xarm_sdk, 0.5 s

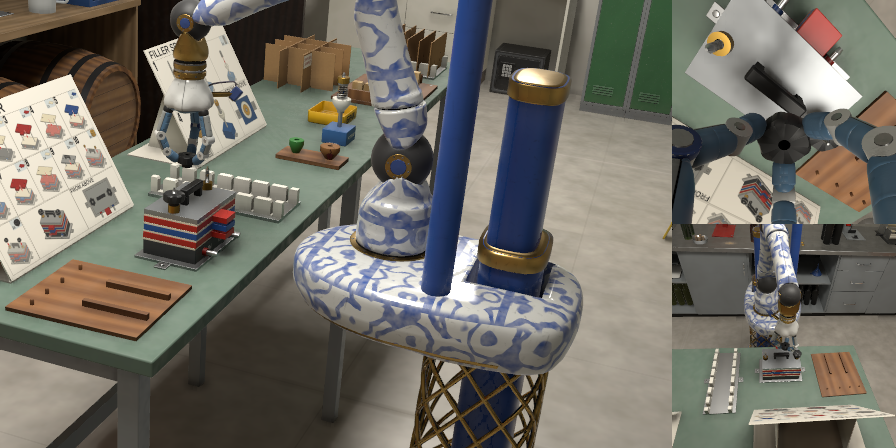R 455 67 1042, -1 1 -100, -19 98 1, 31, tips 0 -23 146, 20 12 146, -21 12 145. Base. Camera -324 1637 1635, 27 -89 -38, -94 -32 8
arm.set_servo_cartesian([455.3, 67.0, 1041.9, 179.2, -0.5, -168.9])
arm.set_gripper_position(185)
arm.move_thumb(0.0, -22.8, 145.8)
arm.move_index(20.3, 11.6, 146.0)
arm.move_middle(-21.0, 12.0, 145.4)
base.move(0.0, 0.0, 0.0)

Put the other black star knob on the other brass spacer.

arm.set_servo_cartesian([448.0, -13.4, 1033.1, 179.5, -0.4, -149.7])
arm.set_gripper_position(97)
arm.move_thumb(0.0, -7.5, 138.9)
arm.move_index(0.0, -0.3, 135.1)
arm.move_middle(-2.6, 1.1, 135.6)
base.move(0.1, 0.0, 0.0)
